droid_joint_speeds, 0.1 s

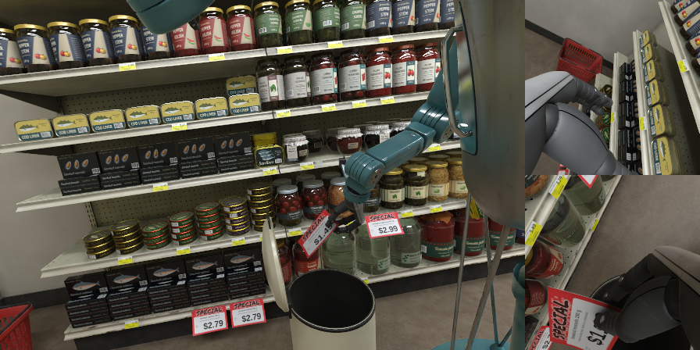R joints 37 22 -73 93 3 -85 -139, 454 -130 533, 78 13 -61, -45 -56 -69, 0, tips 16 39 124, 21 50 125, 4 52 125. L joints 93 23 -46 120 35 -110 154, 594 78 1112, 68 -66 -32, -52 -74 42, 96, tips 15 12 123, 21 -106 124, 4 -106 125. Torso joints 168. Camera 158 509 872, 63 -74 -23, -78 -62 -12

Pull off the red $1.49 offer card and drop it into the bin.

[0.00, -0.53, 0.03, -0.98, 0.43, 0.18, -0.17, 1.00, 0.000, 0.010, -0.009, -0.005, -0.012, -0.006, 0.000, 0.000, 0.000, 0.00, 0.00, 0.00, 0.00, 0.00, 0.00, 0.00, 0.00, 0.000, 0.000, 0.000, 0.000, 0.000, 0.000, 0.000, 0.000, 0.000, 0.000]
